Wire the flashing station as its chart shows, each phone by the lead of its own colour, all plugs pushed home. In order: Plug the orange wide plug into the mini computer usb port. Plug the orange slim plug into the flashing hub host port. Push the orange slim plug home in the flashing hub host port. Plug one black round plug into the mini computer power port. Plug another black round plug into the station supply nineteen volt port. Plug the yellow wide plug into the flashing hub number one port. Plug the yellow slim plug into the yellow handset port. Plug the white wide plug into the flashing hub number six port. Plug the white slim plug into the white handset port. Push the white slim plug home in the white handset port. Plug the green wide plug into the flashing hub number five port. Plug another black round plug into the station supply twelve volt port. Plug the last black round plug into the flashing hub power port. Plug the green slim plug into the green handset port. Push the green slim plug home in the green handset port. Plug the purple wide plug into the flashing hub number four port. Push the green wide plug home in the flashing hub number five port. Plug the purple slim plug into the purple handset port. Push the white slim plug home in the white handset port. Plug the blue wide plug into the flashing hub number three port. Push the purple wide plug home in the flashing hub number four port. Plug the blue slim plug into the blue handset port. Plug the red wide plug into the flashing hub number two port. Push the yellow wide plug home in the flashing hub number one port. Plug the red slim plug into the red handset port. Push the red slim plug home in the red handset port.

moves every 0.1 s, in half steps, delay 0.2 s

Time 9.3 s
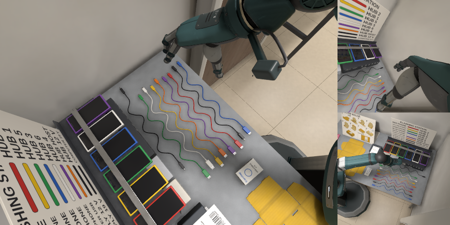C571 R507584300500600500407500538096t515488623i521606624m504606625e615552260

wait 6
R500498500
R500492500e500492500
R500482500e500482500
R500472500e500470500
R500464500e500462500
R500456500e500456500
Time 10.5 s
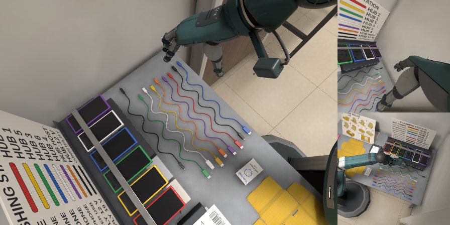C571 R507583300500600500407500538096t515488623i521606624m504606625e615551260

R500448500e498456501
R500444500e496458502
R500448500e498458501
R500456500e500456500
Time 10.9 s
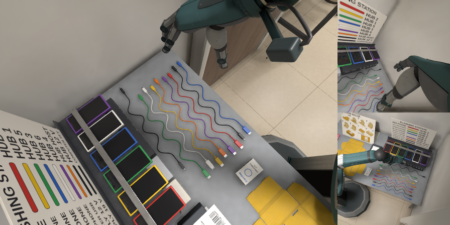C571 R507573300500600500407500538096t515488623i521606624m504606625e615542260

R500458500e500454500
R501456502e500454500
R501454502e500454500
R500454500e500456500
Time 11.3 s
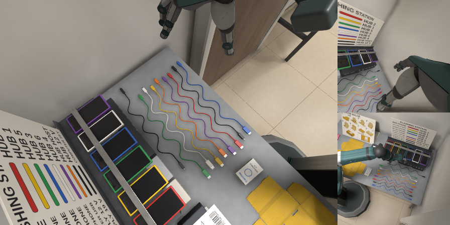C571 R507563300500600500407500538096t515488623i521606624m504606625e615533261

R500456500e500456500
R500458500e502456499
R500456500e500456500
R500456500e500456500
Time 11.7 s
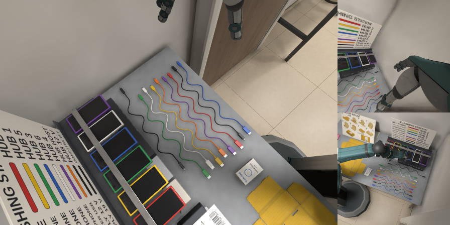C571 R507554300500600500407500538096t515488623i521606624m504606625e615524261

R500456500e500456500
R500456500e500456500
R500456500e502456499
R500456500e502456499
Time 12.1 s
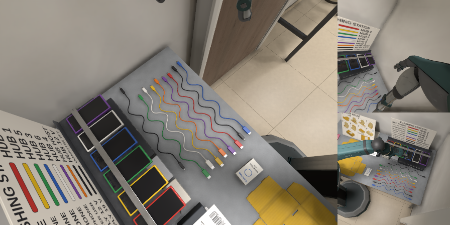C571 R507545300500600500407500538096t515488623i521606624m504606625e615515261

R500458500e502456499
R500456500e500456500
R500456500e500456500
R500454500e500456500
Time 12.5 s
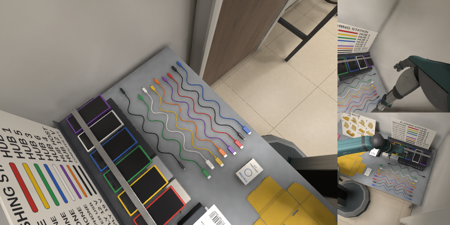C571 R507536300500600500407500538096t515488623i521606624m504606625e615506261

R500454500e500456500
R500458500e502456499
R500460500e502456499
R500462500e502454499
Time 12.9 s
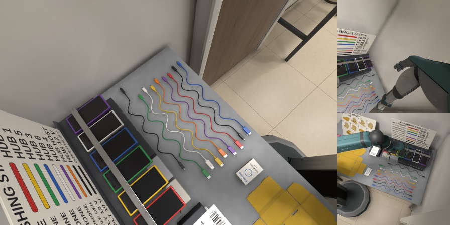C571 R507527300500600500407500538096t515488623i521606624m504606625e614497261

R501470502e504456498
R501480502e504468498
R500490500
hold
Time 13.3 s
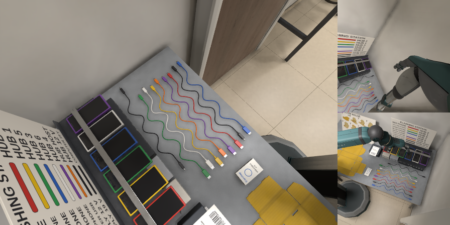C571 R507519300500600500407500538096t515488623i521606624m504606625e615488261

hold
hold
hold
hold
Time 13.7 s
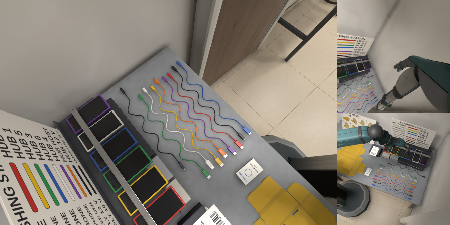C571 R507518300500600500407500538096t515488623i521606624m504606625e615486260

Ri499500500m500490500
Ri497500500m500466493
Ri495500500m501445471
Ri495500500m502449457
Rm502470460
hold
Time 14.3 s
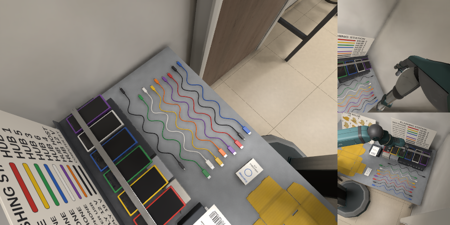C571 R507518300500600500407500538086t515488623i519606624m504573618e615486260

hold
Rm500500494
hold
R506510490503496501500t500508502i500486502
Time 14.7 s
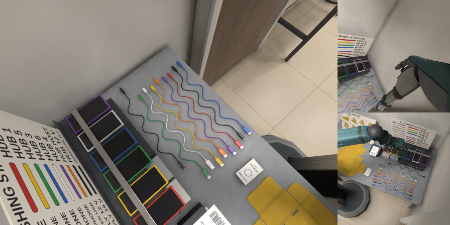C571 R507518300500600500407500538071t515488623i515605624m506543579e615486260

R517546456510484501500t500512502i500483502
R531580424514470501500t500512501i500484501
R539598408517464502500t500511500i500489500
R538600406518464504500t500509500i500489500
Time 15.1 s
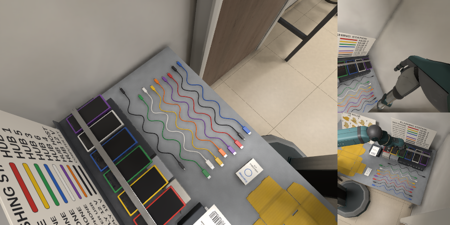C571 R507520299500600501407499536065t515491624i515598625m506544574e619484258

R536602407518462504500t500510500i500489500
R537602405518462504500t500511500i500489500
R538600404518462504500t500509500i500488500
R538600404518462504500t500509500i500493500
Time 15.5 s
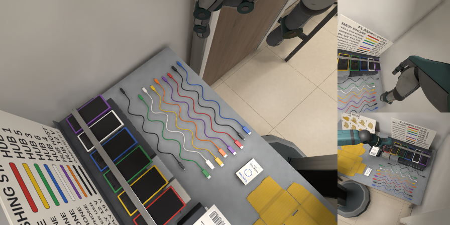C571 R515542279495599515401493508040t515506625i515580626m506544574e632479251

R537602405518462504500t500509500i500494500
R537602405519460506500t500510500i500496500
R538602404519460506500t500500499i500497499
R540602403518460508500t501511497i502485496m500500499
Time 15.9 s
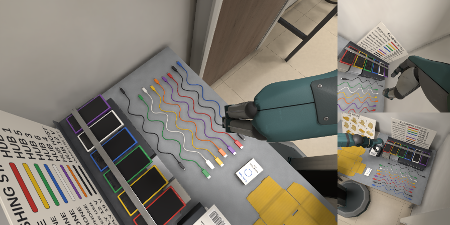C571 R523563261486595526403491479024t515517625i516570626m506544574e637477247

R539602405518460508500t500503500i500498500m500500501
R539602405518460508500t501513498i501490498m500500499
R539604405518460508500t501521494i502484494m500500497
R540604403517458511500t500500501i499505501m500500501
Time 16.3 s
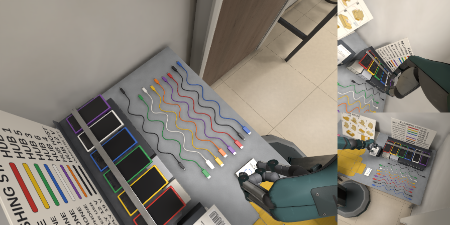C571 R530583243472590534413491452010t516526623i517560624m506544574e634478245

R538604404518458513500t499493502m500500501
R539604405517458514500
R540604407517458514500
R542606406517458514500
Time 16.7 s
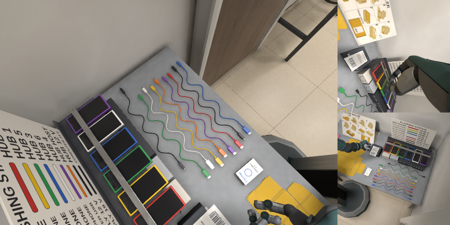C571 R538604225455582535431494427004t516532623i516560624m506544574e619483238

R542608406517458514500
R536594416514464513500
R523556446508478510500
hold
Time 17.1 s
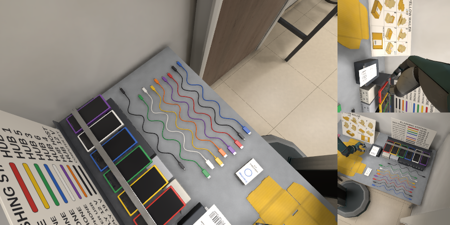C571 R545625207438573529456499410013t515526624i516566626m506544574e600497224

hold
R501502497
hold
R499502498500500500500
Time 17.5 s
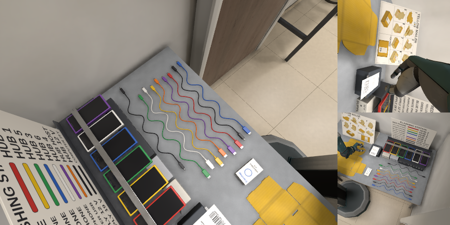C571 R548632201433569525465500406013t515526624i516566626m506544574e595504218

B500500498
B500500490
B499500475
B498500459
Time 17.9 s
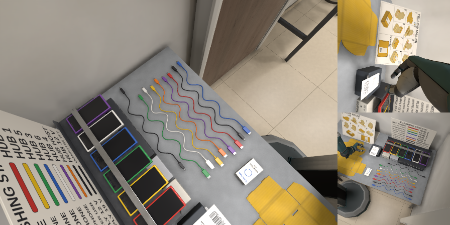C571 R547632200433569525465500406013t515526624i516566626m506544574e595504217

R499498503 B497500445
B497500435
R501500502 B497500427
B497500424
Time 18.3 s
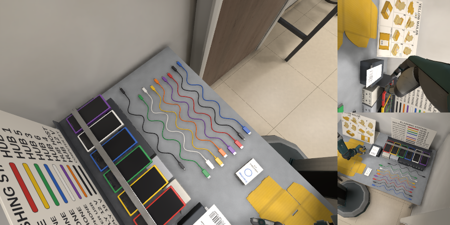C571 R545632212435569532455500410013t515526624i516566626m506544574e594504225

R501500502 B497500424
B497500429
B497500437
B497500448
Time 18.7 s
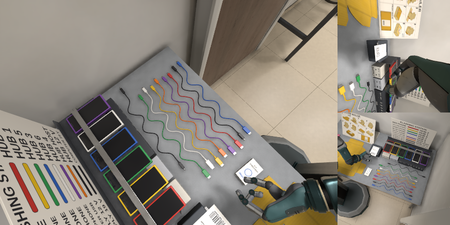C571 R543632235443569543440500420013t515526624i516566626m506544574e593504240

B498500463
R499500498 B499500479
hold
R499500498
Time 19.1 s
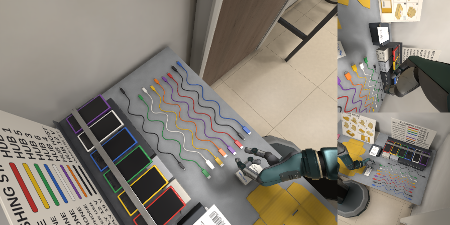C571 R545632257451569553426500432013t515526624i516566626m506544574e595504250

hold
hold
hold
hold
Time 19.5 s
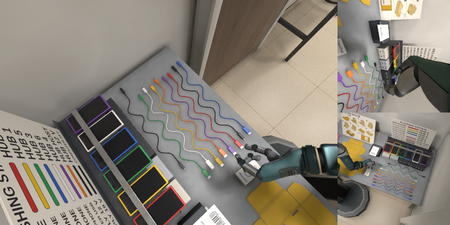C571 R545632258452569554425500433013t515526624i516566626m506544574e596504251

hold
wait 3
R494546506499502498500
R487590514499504498500
R481616520496506497500
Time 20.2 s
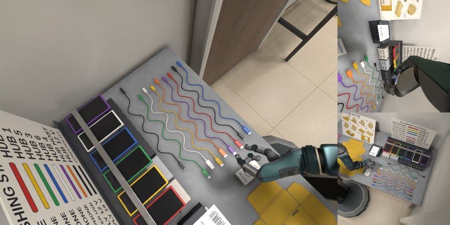C571 R545632258452569553426500433013t515526624i516566626m506544574e596504251

R480614518496506497500
R485612515497506499500
R487606514497504499500
R491570509
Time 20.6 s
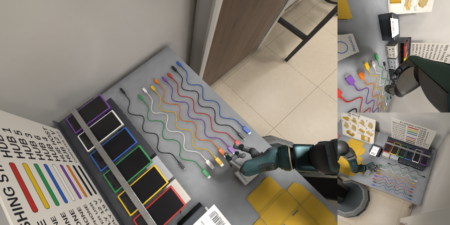C571 R542652261455571554423500436013t515526624i516566626m506544574e583524254

R496526502
R502500499500500500500
hold
R500500500
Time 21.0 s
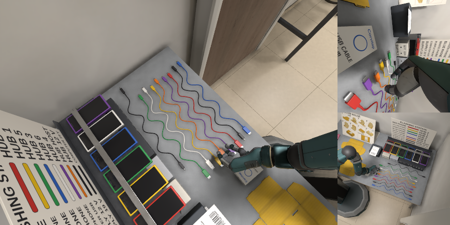C571 R540667263457572555422500438013t515526624i516566626m506544574e577539255

hold
hold
hold
R501516497t500504499i500497499
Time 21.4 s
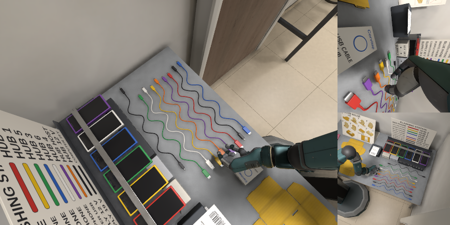C571 R540667263457572554422500438013t515526624i516566626m506544574e577538255

R502532495t500507499i500494499m500500497
R504538495500498500500t500503500i500498500m500499500
R503532496t500504499i500496499m500500498
R504526498t500498501i500502501m500500502
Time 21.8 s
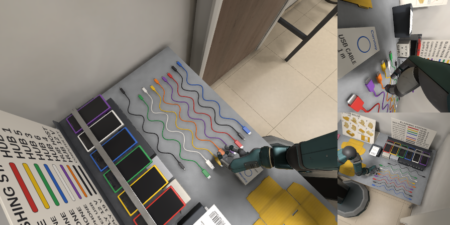C571 R540670263457572554422500438009t515529624i516564625m506544574e576542255

R502520499
R500518500
R500516500
R500512500
